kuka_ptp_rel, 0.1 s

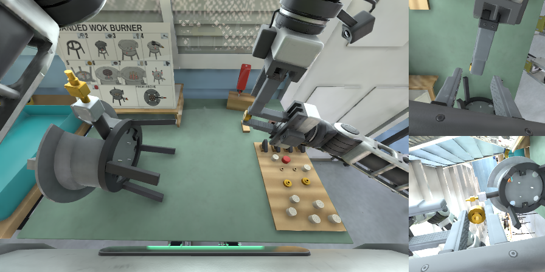R joints 4 64 -23 125 160 -37 -10, 351 -109 271, 22 97 13, 4 13 -99, 25. L joints 115 -11 -89 75 113 -101 -17, 351 -110 323, 1 14 -99, -97 23 2, 44. Torso joints 420. Base. Head 0 52. Camera 115 0 498, 62 0 -79, 0 -100 0

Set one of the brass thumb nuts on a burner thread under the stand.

R: PTP_REL {A1 -0.13, A2 0.05, A3 0.11, A4 0.06, A5 0.07, A6 -0.01, A7 -0.08}
R: GRIP(0.2)
L: PTP_REL {A1 -0.79, A2 0.57, A3 -0.49, A4 1.55, A5 -0.79, A6 1.08, A7 0.98}
